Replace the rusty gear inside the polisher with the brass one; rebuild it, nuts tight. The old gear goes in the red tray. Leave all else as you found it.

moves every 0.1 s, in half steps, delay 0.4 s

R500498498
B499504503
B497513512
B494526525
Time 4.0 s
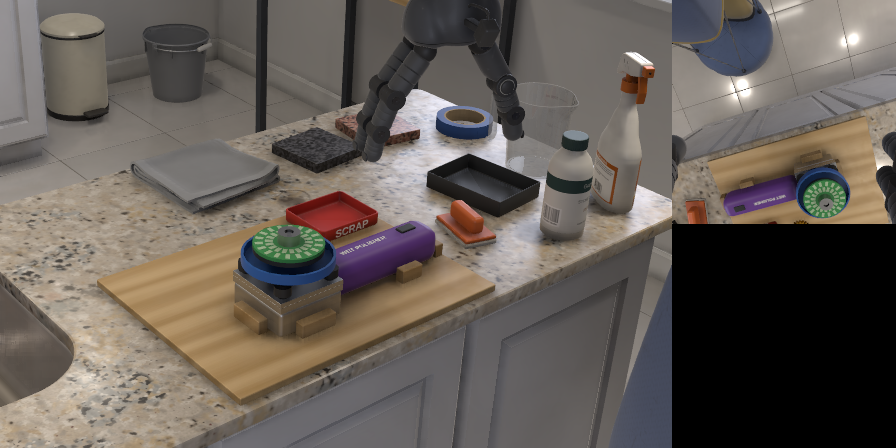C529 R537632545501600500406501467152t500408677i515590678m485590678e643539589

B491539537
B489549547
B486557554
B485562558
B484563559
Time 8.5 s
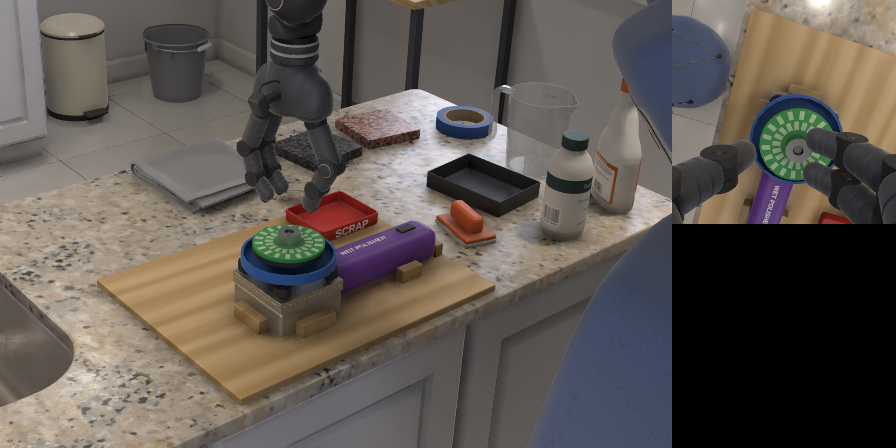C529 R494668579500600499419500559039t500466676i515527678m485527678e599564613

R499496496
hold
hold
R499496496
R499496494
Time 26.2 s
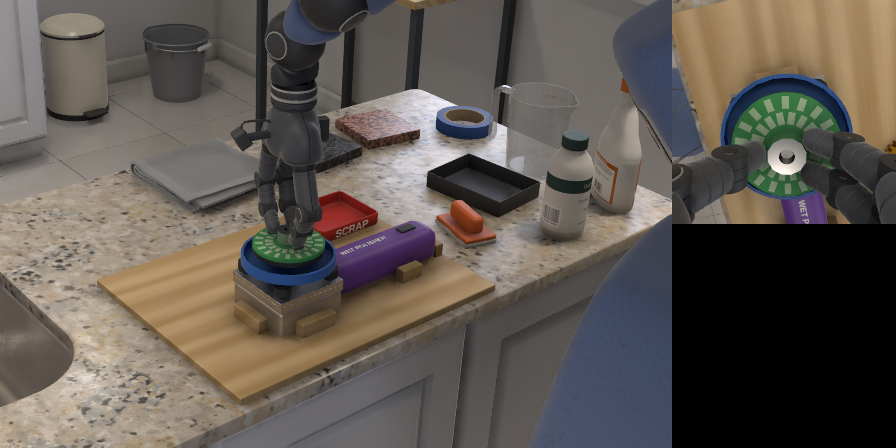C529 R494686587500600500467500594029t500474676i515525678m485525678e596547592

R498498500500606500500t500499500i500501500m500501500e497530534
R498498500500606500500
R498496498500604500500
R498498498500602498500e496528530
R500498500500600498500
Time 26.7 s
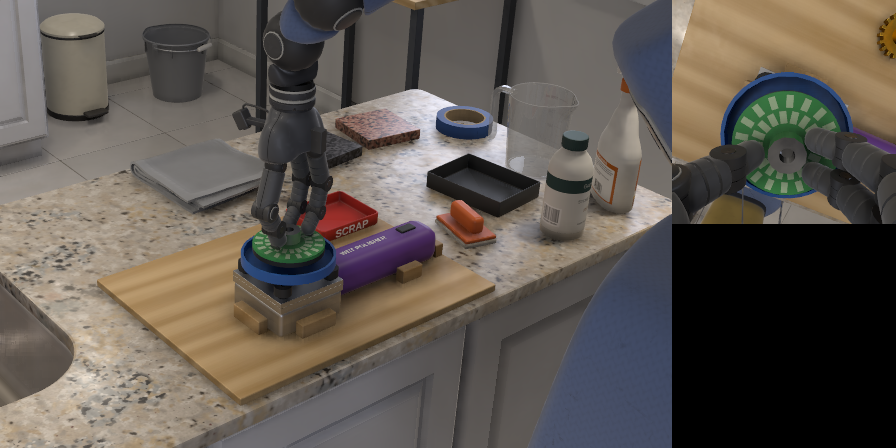C529 R494686586500600500550500587031t500472677i515526678m485526678e597555603

R500498498500602498500
R500500498500602500500e498528526
R500498498500602500500
R502498498500600498500
R502498500500598498500e495528524
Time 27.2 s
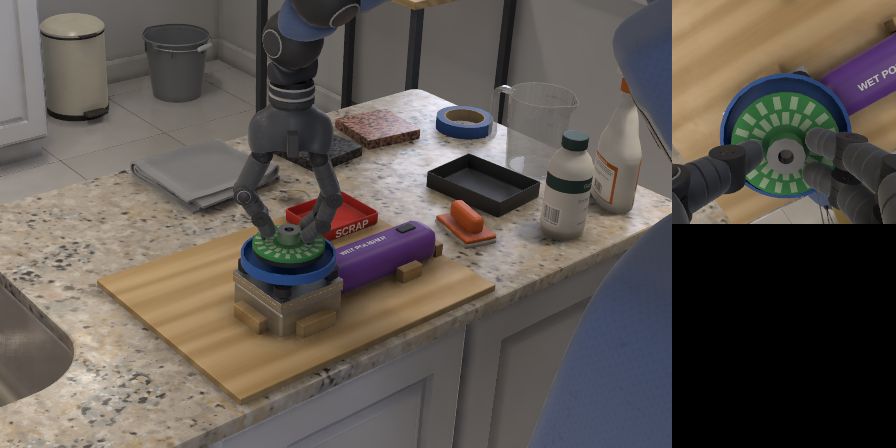C529 R493686587500600500600500502032t500472677i515527678m485527678e596562610

R500498498500594498500e497512510
R501498496500592500500e499508506
R501496496500594500500
R502498498500598498500e497524520
R502500498500600498500
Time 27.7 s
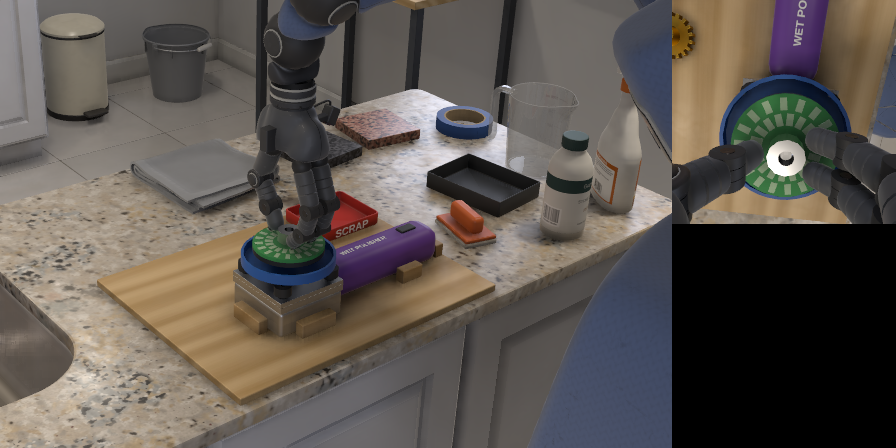C529 R493686587500600500563500422032t500472677i515527678m485527678e596569617

R501500496500600498500
R501498496500600500500e497526520
R503496496500602500500
R503496496500602500500e498522516
R501498494500602500500
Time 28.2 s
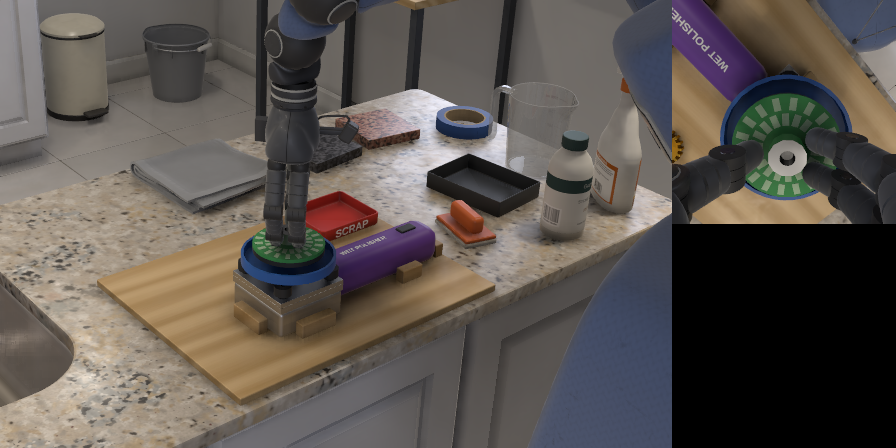C529 R494686587500600500481500402032t500472677i515527678m485527678e596573620

R501500496500600498500
R501500496500600498500e494524515
R501498496500602500500
R499496494500602500500e496522514
R501498494500600500500
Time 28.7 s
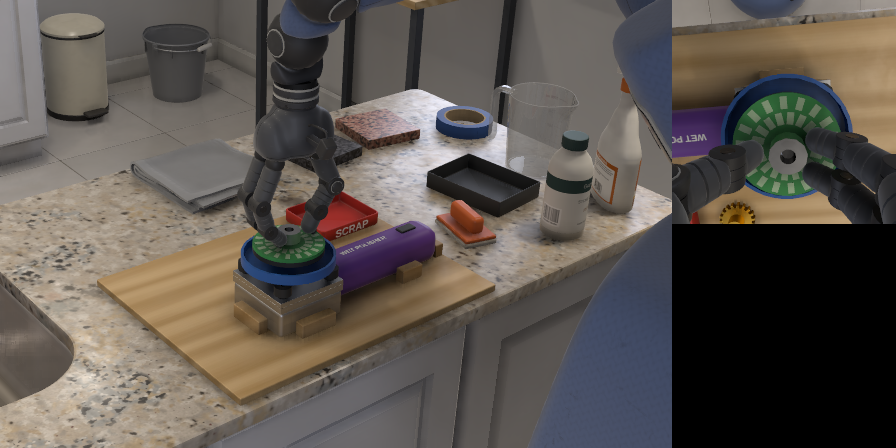C529 R494686587500600500410500456032t500472677i515527678m485527678e596579625

R499498494500600500500e494520511
R499498496500580500500
R498496498500540500500
hold
R501498496500502500500
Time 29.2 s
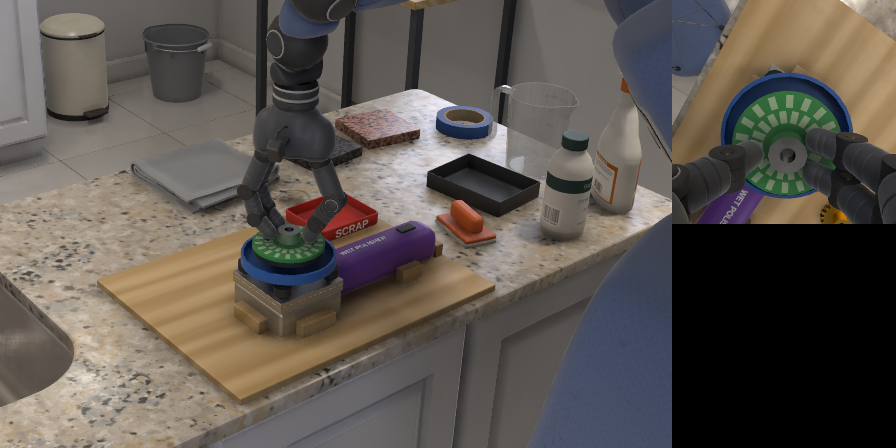C529 R494686587500600500406500535032t500472677i515527678m485527678e594584628

hold
hold
hold
R500496498500496500500t500505500i500495500m500496500e501492494
R500496498500494500500e504482488
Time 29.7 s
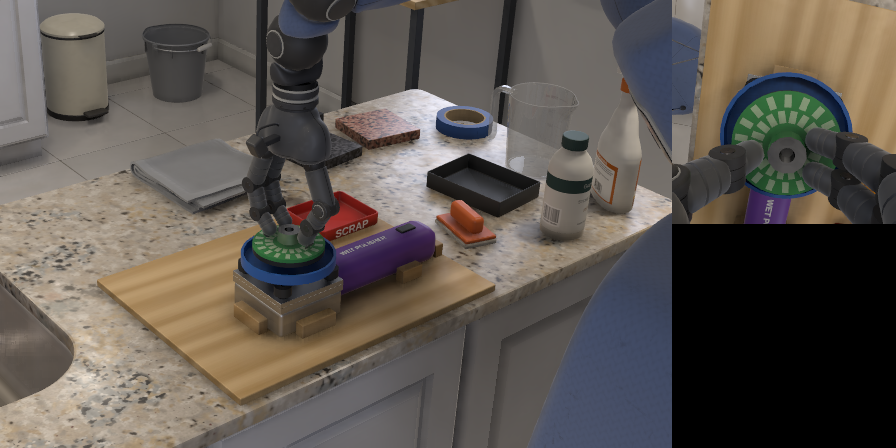C529 R494686586500600500425500567032t500472677i515527678m485527678e594586629

R499496496500494500500t500505500m500496500e504478486
R501498496500496500500t500501500i500495500m500496500e501484490
R501498496500496500500t500499500i500499500m500496500e500498500
R500498498500494500500t500503499i500499499m500499499e499514508
R500498498500494500500t500507498i500496498m500497499e497516510
R500498498500490500500t500510497i500493498m500495498e497508504
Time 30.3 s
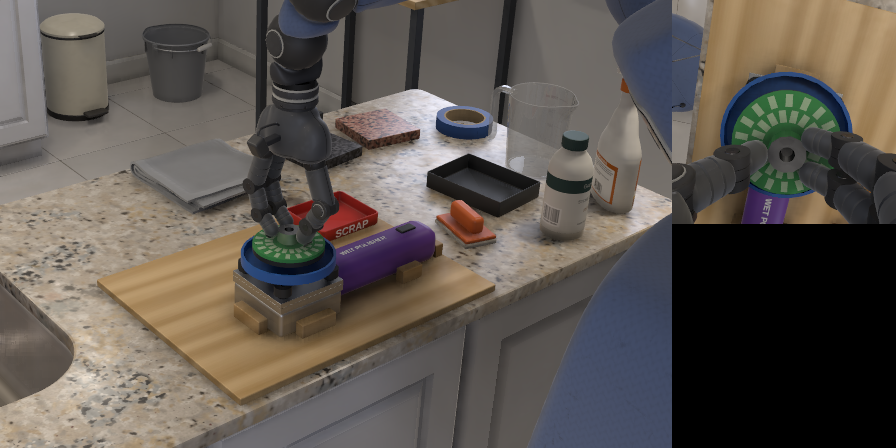C529 R494686587500600500423500564025t500476677i515523678m485523678e595583627

R501498496500456500500t500507498i500495499m500496499e500496498
R500498498500422500500t500508498i500494499m500496499
R500496498502404500500t500508497i500493498m500495498e503484490
R500498498502398500500t500509497m500494498e504480486
R498498498500398500500i500492497
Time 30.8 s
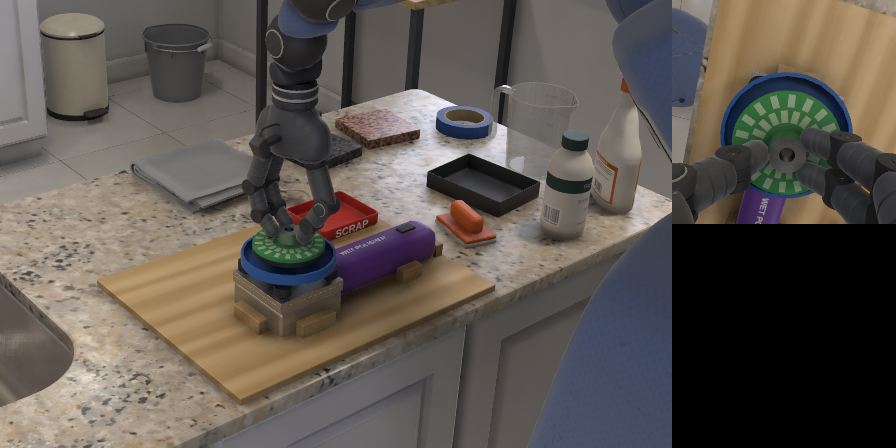C529 R494686587500600500421500561023t500476677i515522678m485522678e594583627

R498496498500398500500e504480488
R498498498500398502500
R501498496500398502500e504478484
R501496496500400500500
R499496496502398500500
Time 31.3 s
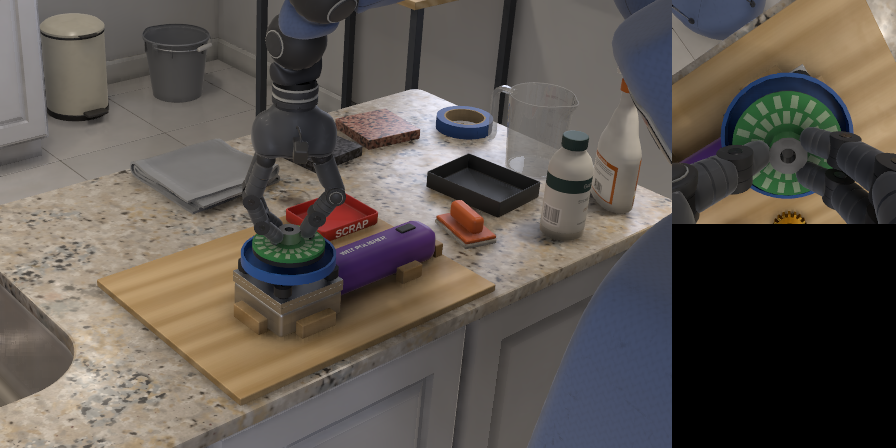C529 R494686587501600500402501483021t500478676i515522678m485521677e595579624

R499498496500398500500e502480484
R501496496500400500500
R501496494500400500500
R501498494500398500500e502478482
R501496496500398502500
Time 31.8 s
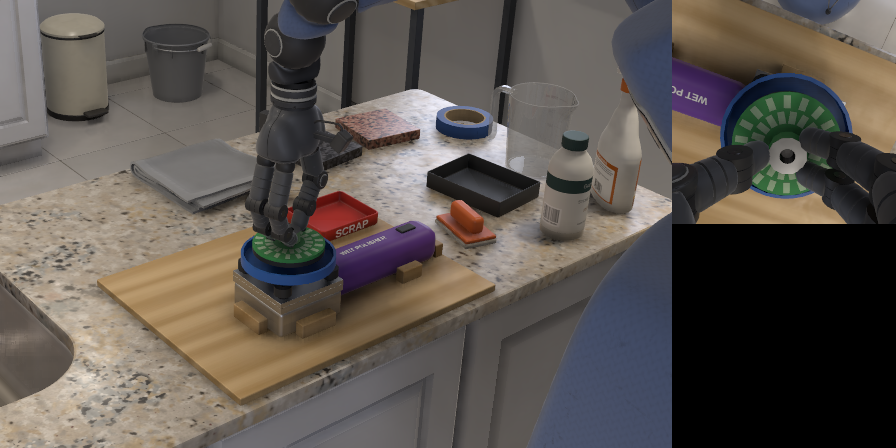C529 R494686587500600500454500411021t500477676i515521678m485521677e596573620

R501496494502398502500e501476478
R501498496502400500500
R501496496500398500500e498474473
R501498496500398500500
R503498494500398500500
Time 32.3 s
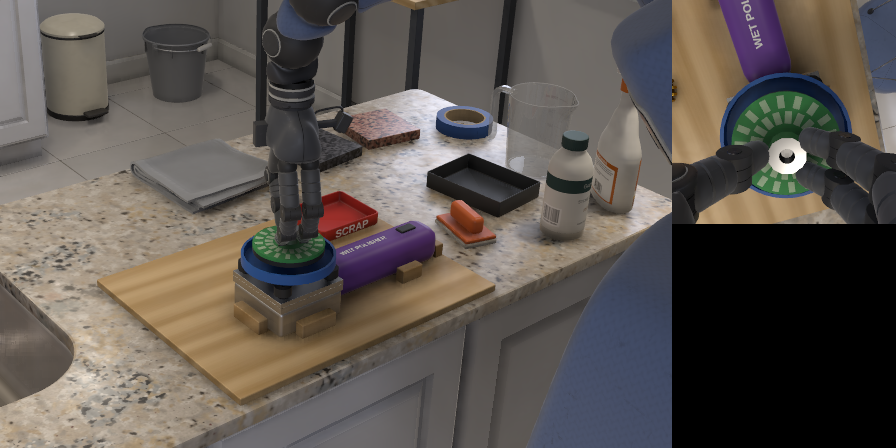C529 R493686587500600500534500406021t500477676i515521677m485521677e597566614

R503496496500396500500e500476472
R503496496500394500500
R503498496500394502500
R501498496500394502500e498474469
R501496496502394502500
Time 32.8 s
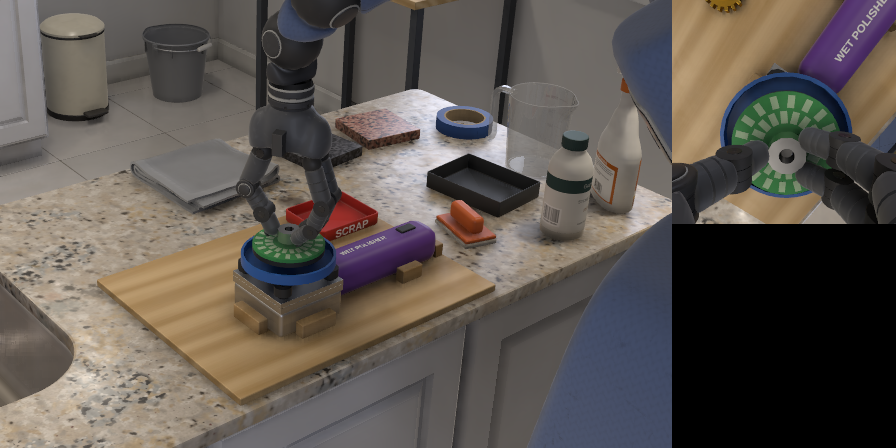C529 R493686587500600500595500469021t500477676i515521677m485521677e596560608

R501496496502396500500i500494499m500495499
R501498496500394500500e495478465
R501498496500394500500
R502498498500394502500
R500498498500394502500
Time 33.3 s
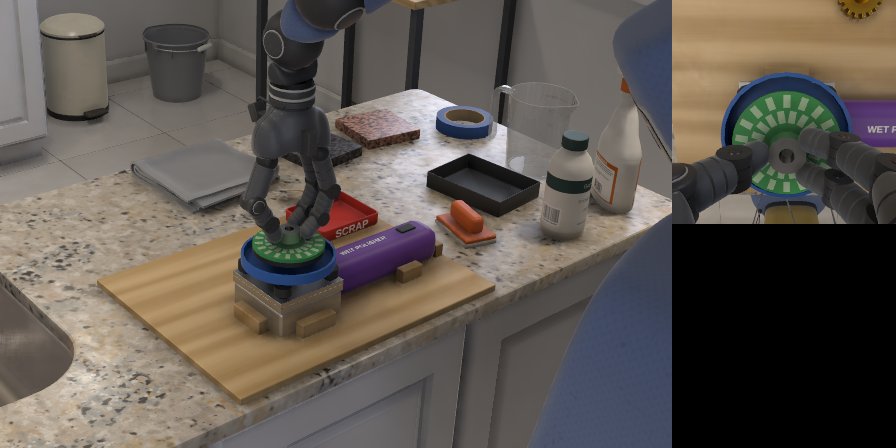C529 R493685586500600500574500567021t500477676i515521677m485521677e597552599

R500498498500394500500e491476460
R500498498502396500500
R501498496500402500500
R499498496500436500500
R499498496
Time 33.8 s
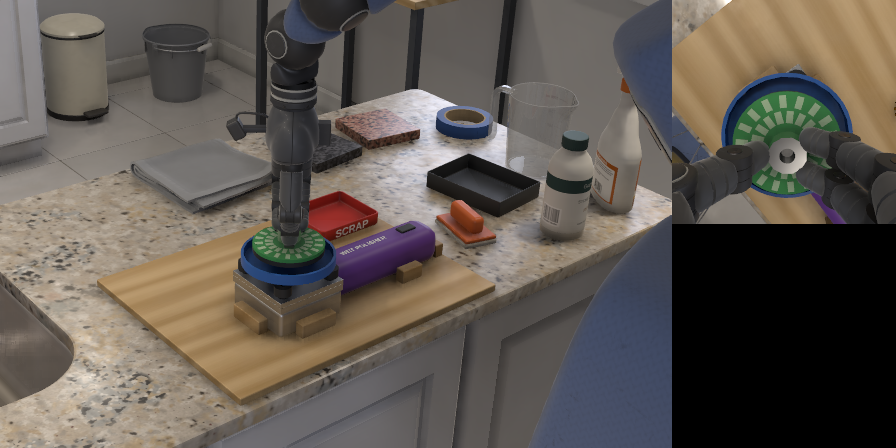C529 R494685586500600500488500599021t500477676i515521678m485521678e596546589

hold
hold
Rt500505498i500497499m500497499
R499498496500504500500t500501500i500499500m500499500
R499498496500508500500t500498500i500502500m500502500
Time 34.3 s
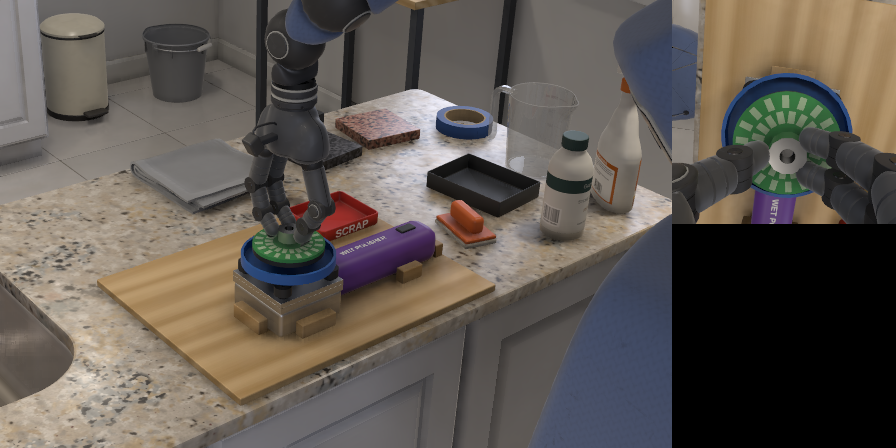C529 R494685587501600500429500571021t500477676i515521678m485521678e594541581

R499498496500518500500t500497500i500503500m500503500
R497500495500550500500t500496500i500504500m500504500e507536566
R499500496500584500500i500504500m500503500e512562605
R500500500498604500500m500502500
R500498500500608500500t500499500
R497496494500606498500t500499500
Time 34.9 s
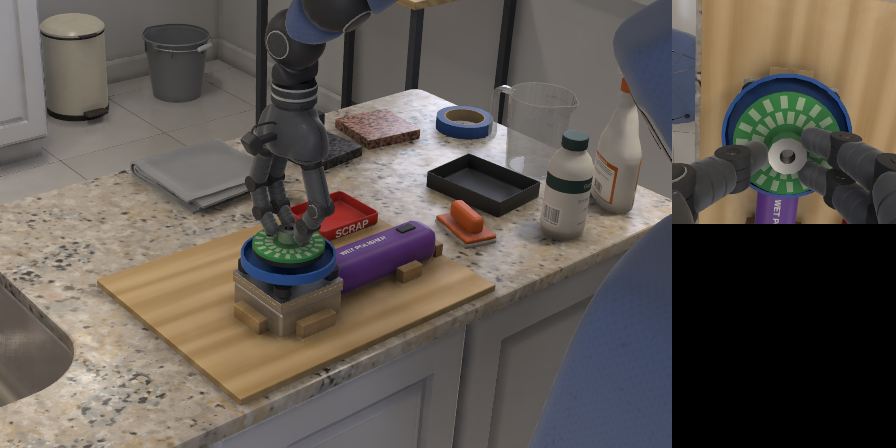C529 R494685586500600500432500573024t500476677i515523678m485523678e595542582

R497496492500604498500e495528534
R499498496500606498500e498528532
R498498500500606500500
R498498500500604500500
R498498500500598500500e496526528
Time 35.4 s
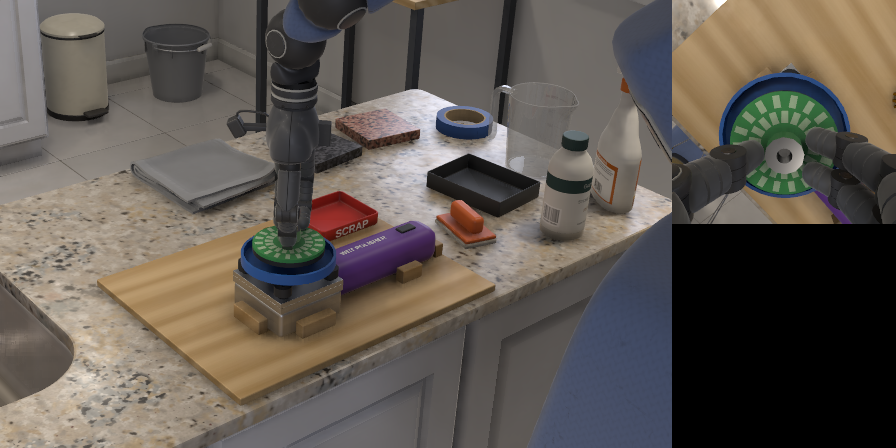C529 R494685586500600500514500599032t500472677i515527678m485527678e597553600

R500498498500564498500
hold
R499498496500504500500
hold
hold
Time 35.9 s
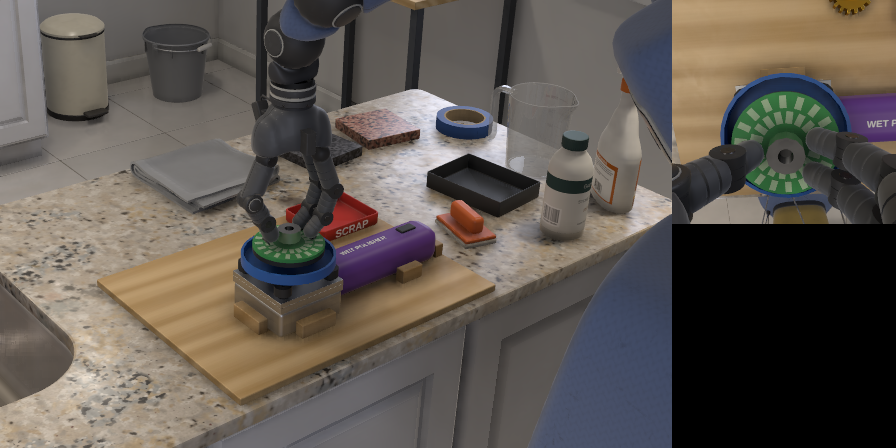C529 R493685587500600500588500547032t500472677i515527678m485527678e597560609

R501498496502498500500t500504500i500496500m500496500
R501498496502496500500t500506500i500494500m500495500
R501498496500494500500m500495500
R500496498500494500500t500506500i500494500m500495500
Rt500500499i500499500m500495500
